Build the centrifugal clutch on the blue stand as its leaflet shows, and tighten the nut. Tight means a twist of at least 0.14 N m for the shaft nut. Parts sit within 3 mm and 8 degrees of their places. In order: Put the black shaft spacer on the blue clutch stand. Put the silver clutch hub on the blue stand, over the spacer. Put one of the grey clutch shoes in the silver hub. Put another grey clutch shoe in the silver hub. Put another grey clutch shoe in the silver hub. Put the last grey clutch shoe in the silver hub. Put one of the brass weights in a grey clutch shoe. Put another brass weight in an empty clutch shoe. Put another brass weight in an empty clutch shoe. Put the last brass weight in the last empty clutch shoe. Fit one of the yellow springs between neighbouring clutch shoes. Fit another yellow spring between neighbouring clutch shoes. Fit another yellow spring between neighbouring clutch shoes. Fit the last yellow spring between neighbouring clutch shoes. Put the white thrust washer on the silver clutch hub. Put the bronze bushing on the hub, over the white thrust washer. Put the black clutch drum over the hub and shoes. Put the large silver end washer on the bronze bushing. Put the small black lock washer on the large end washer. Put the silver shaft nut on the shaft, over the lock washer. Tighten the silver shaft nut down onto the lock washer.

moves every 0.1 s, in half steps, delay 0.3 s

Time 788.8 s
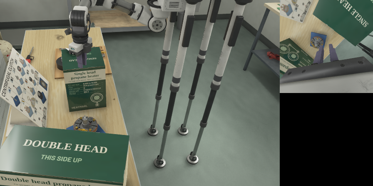C539 R442674512499600499548501587019e448624605

R494502610500516498500
R494502610502516498500
R492500610502516498500
R492500610500516500500e542510597
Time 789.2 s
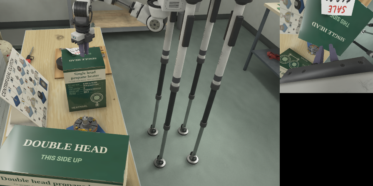C539 R440674535499600498559502581019e451625628

R494500610500516500500e548514595
R494500610500516498500e554514589
R494500610502516498500e558514585
R494502610502516500500e568500579
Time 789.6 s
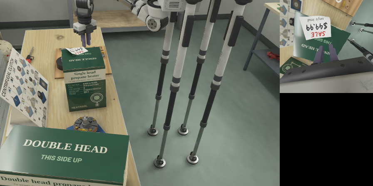C539 R439674559499600499568502573019e461626649

R494508608500516500500e575498574
R494520604500516500500e571512567
R494548586502516500500e553530555
R495576566502516498500
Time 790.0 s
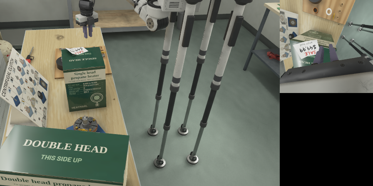C539 R438674582499600499577501564019e475627667

R495596544502516498500
R497604532502516500500
R499606526500516502500
R500606524500516502500
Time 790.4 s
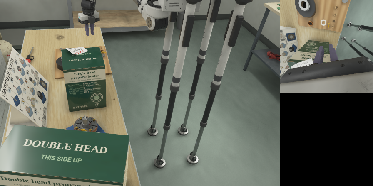C539 R437686599500600499584500554019e484635677

R498606522500518500500
R498606520500516500500e504556508
R500608516500516500500e504558508
R502606510500516500500e498556502
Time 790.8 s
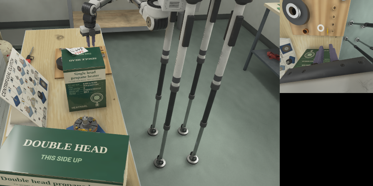C539 R437709605500600499590501544019e486645680

R500598506502512500500
R500588502502508500500
R500570500
R500554500
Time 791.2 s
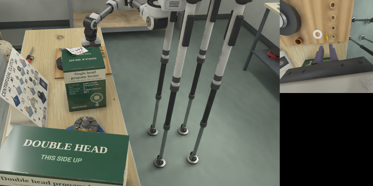C539 R437732608500600499594500533019e486657681

R500536500500500502500
R500522500
R500510500
hold
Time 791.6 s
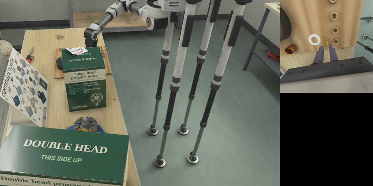C539 R436747608500600500595500530019e485664680

hold
hold
hold
R500502500
R502504500
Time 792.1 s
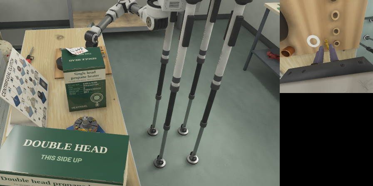C539 R436748608500600499595501530019e485665680

R504508500
R504510500
R502512500
R500512500
R500512500500500498500
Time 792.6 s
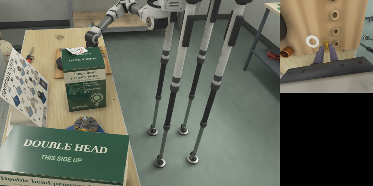C539 R437750608500600499595501530019e485665680

R500510500
R500510500
R502510498498500500500
R502508498
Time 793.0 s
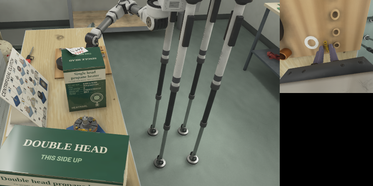C539 R437752608500600500595500530019e485667679

hold
hold
R500500500500500500481
hold
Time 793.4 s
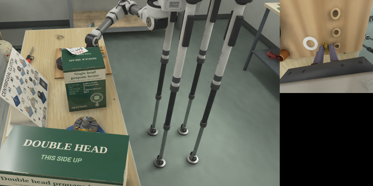C539 R437754608500600499595500530019e485668679

hold
hold
hold
hold
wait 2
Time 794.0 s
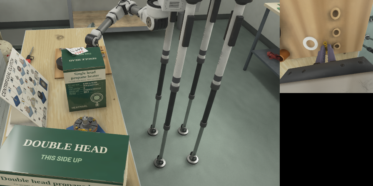C539 R437754608501600499595500530009e485668679

R500490500
R500476500
R500454500
R498436500
R498414500500498500500
R500398500500496500500
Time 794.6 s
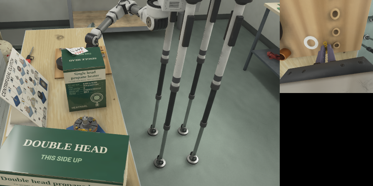C539 R437751608501600499595500530009e485665680

R502392496500490500500
R500392492500484500500e502450498
R500392486500482498500
R502390482500482498500
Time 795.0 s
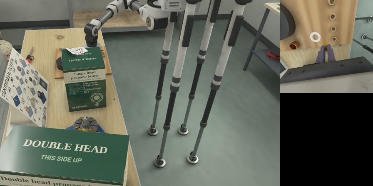C539 R437731608500600499595501533009e487653681

R502390478500482500500
R502392476498482500500
R501394474498484498500
R501394470500484498500e482458480
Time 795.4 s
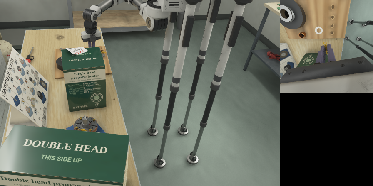C539 R438708605500600499589500545009e487642680

R503400460500482500500
R505412446500482500500
R506440422500482500500
R506468400500482500500
